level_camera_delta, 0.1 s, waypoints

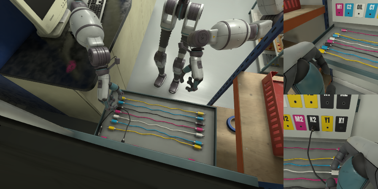R -171 661 300, 44 87 -22, -44 0 -90, 11, tips 24 36 133, 26 81 135, 9 54 93. L 189 695 412, -41 89 -21, -45 1 89, 17, tips 24 -32 133, 25 -84 135, 9 -55 93. Base. Camera 1539, -7 88 46, 100 7 0

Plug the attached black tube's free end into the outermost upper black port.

R511520492501512501497t501504499i500496499m500500499 L500500500500500501501t500500500i500499500m500500500 B500500500
